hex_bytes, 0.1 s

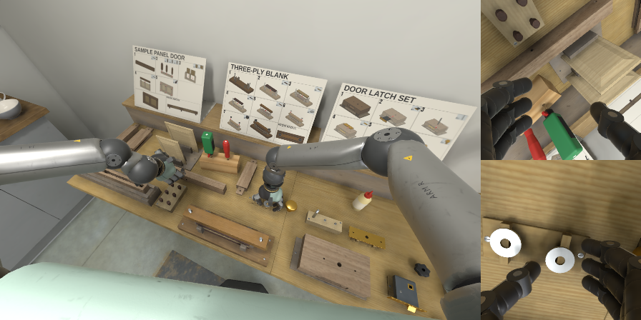R 113 774 371, 1 100 0, 99 -1 -11, 43, tips 0 -31 145, 23 30 147, 0 30 147, -23 30 147. L -271 590 445, -4 77 64, -53 -55 64, 62, tips 0 41 145, 23 -38 147, 0 -39 147, -23 -39 147. Base. Head 7 52. Camera 1624, -1 78 62, 100 1 0

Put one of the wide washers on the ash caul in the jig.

7FC7FF814800800800A8D80080080080080080080080080080080080080080080080080080081E800800800800800800800800800800800800800800800800800
